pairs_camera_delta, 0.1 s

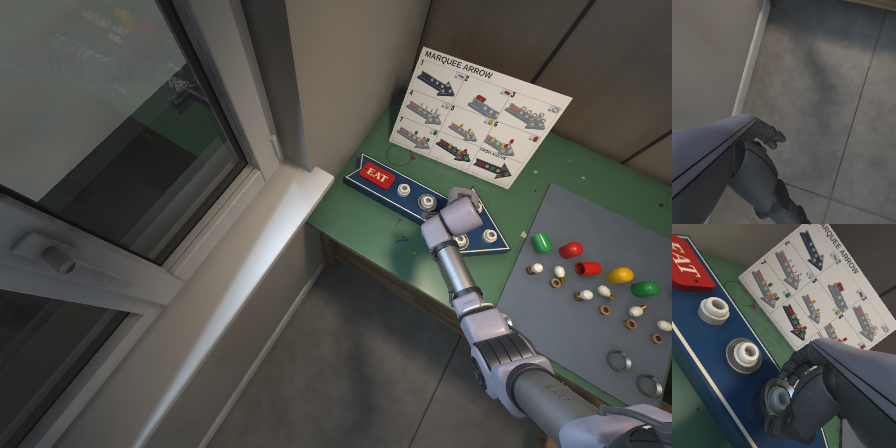R 338 -33 940, 18 41 89, 30 -89 34, 48, tips 15 15 124, 23 77 126, 5 78 126, -12 43 56, -28 40 50. L -159 799 841, 30 90 30, 20 25 -95, 96, tips 15 12 123, 26 -105 124, 5 -106 125, -16 -106 122, -40 -102 103. Base. Camera 1733, 0 -36 -93

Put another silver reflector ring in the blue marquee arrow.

R: position x=+4 y=+1 z=+1 rotation rx=+0.8 ry=-2.3 rz=+0.9 grip=-15 thumb thumb_x=+3 thumb_y=+27 thumb_z=-6 index index_x=-1 index_y=-15 index_z=-3 middle middle_x=+0 middle_y=-14 middle_z=-3 ring ring_x=+0 ring_y=+0 ring_z=+0 little little_x=+0 little_y=+0 little_z=+0 | L: position x=+0 y=+0 z=+0 rotation rx=+0.0 ry=+0.0 rz=+0.2 thumb thumb_x=+0 thumb_y=+0 thumb_z=+0 index index_x=+0 index_y=+0 index_z=+0 middle middle_x=+0 middle_y=+0 middle_z=+0
